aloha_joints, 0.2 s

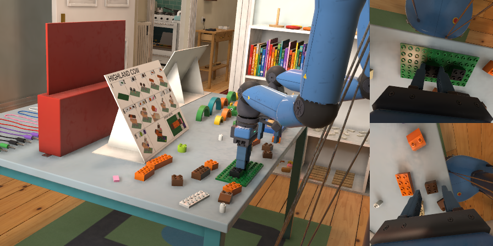R joints 10 -19 110 0 -91 -94, 311 -257 49, 0 0 -100, -99 11 0, 52. L joints -44 -4 93 0 -90 46, 318 -14 28, 0 0 -100, -3 100 0, 31. Torso joints 733. Base. Camera -66 1207 520, 42 -86 -29, -89 -46 7
[-0.769, -0.061, 1.620, -0.002, -1.562, 0.802, 0.33, 0.182, -0.335, 1.927, 0.003, -1.590, -1.641, 0.55, 0.733, 0.000, 0.000, 0.000]

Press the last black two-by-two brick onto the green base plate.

[-0.768, -0.057, 1.599, -0.001, -1.546, 0.801, 0.00, 0.182, -0.333, 1.925, 0.003, -1.591, -1.642, 0.55, 0.733, 0.000, 0.000, 0.000]
